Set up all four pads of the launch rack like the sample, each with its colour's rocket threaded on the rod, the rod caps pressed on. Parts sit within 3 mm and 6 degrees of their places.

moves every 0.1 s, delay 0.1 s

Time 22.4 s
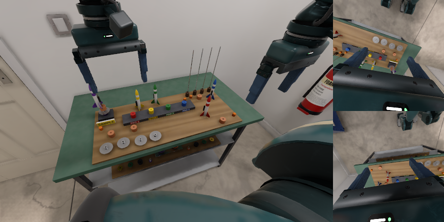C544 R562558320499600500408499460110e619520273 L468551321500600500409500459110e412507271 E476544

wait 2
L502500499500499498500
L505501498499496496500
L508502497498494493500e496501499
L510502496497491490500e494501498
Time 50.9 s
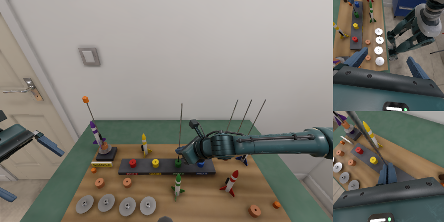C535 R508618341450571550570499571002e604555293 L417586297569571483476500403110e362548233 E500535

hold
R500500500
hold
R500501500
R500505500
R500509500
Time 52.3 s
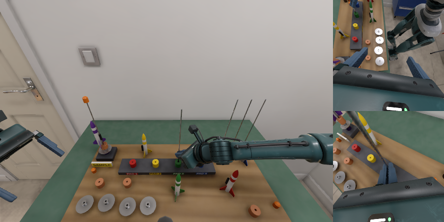C535 R508624341450571550570499571012e603558293 L417586297569571483476500403110e362548233 E500535

hold
R500499500
R503495497
R507489493
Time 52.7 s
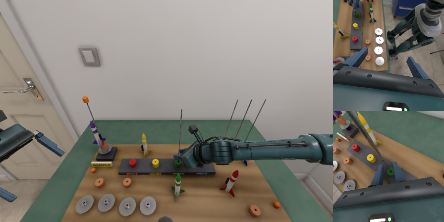C535 R508623341450571550570499571026e604558292 L417586297569571483476500403110e362548233 E500535

R513481486
R515475481500499500500
R509476478500496500500
R499479477500491500500
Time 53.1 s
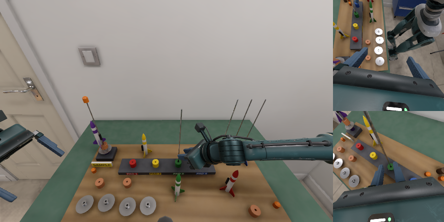C535 R514614335449570550569499572026e611552286 L417586297569571483476500403110e362548233 E500535

R490484478500486500500
R483486479500483500500
R477489480500482500500
R472490480500482500500
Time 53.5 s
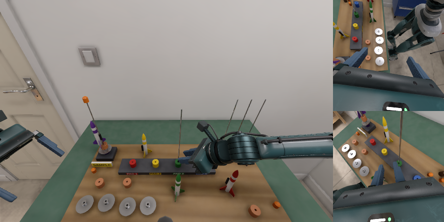C535 R508607325440570538553499585026e610544287 L417586297569571483476500403110e362548233 E500535

R468492479500482500500
R464495479500483500500
R459500479500488500500
R456506478499493500505
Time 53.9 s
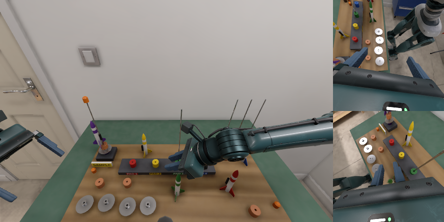C535 R494605316433571522530498595026e599540297 L417586297569571483476500403110e362548233 E500535

R458516477499497500500
R461525479
R467533481
R473539483
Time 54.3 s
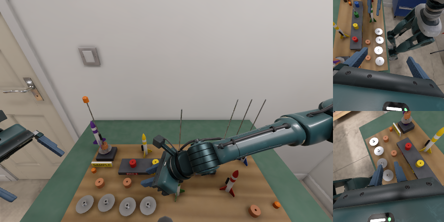C535 R475613306432571518525499597031e583555305 L417586297569571483476500403110e362548233 E500535

R480541485
R486540487
R492530491
R496519494
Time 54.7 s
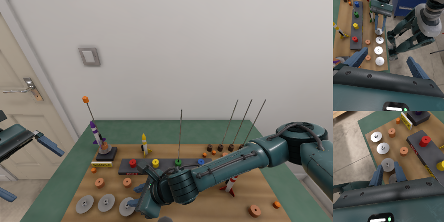C535 R468631300432571518525499597031e575571304 L417586297569571483476500403110e362548233 E500535

R498509497
hold
hold
hold
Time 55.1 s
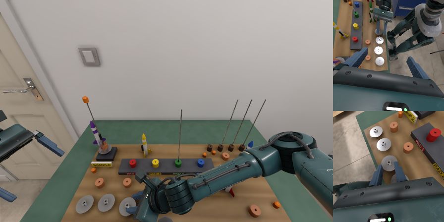C535 R467634299432571518525499597031e575573304 L417586297569571483476500403110e362548233 E500535

R497503501
R493507502
R488512503e489511499
R486515504e487513498
R488513504
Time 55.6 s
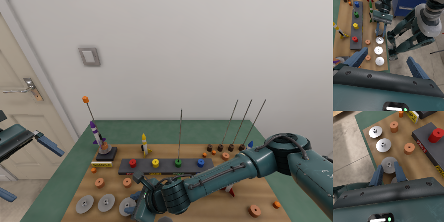C535 R463638300432571518525499597031e570577303 L417586297569571483476500403110e362548233 E500535

R491509503
R495505501
hold
hold
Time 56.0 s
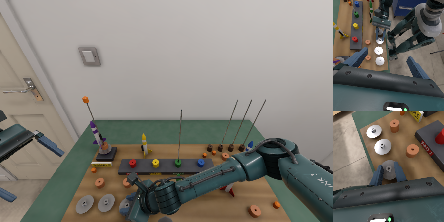C535 R460641301432571518525499597031e567579303 L417586297569571483476500403110e362548233 E500535

R501500500500500500469
hold
R500500500
hold
